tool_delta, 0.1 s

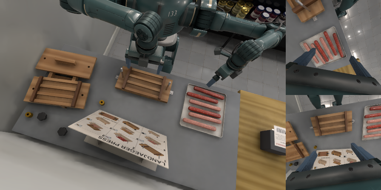R 33 513 313, 0 100 0, 98 0 -20, 110. L 400 618 331, 0 100 0, 81 0 58, 110. Base. Camera 835, 5 93 36, 100 -6 0

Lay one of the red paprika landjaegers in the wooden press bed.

R504488505 L501501507500500495460
